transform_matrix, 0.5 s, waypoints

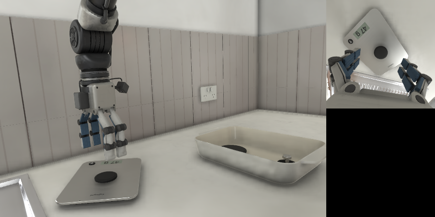R 430 458 91, 0 0 -100, -64 -76 0, 113. Camera -60 225 264, 97 16 -16, 16 -99 -6
matrix: 0.764 -0.645 0.002 0.430 -0.645 -0.764 0.000 0.458 0.001 -0.002 -1.000 0.091; gripper: 0.113

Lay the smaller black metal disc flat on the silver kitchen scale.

matrix: 0.765 -0.644 0.002 0.429 -0.644 -0.765 -0.001 0.457 0.002 0.000 -1.000 0.148; gripper: 0.120
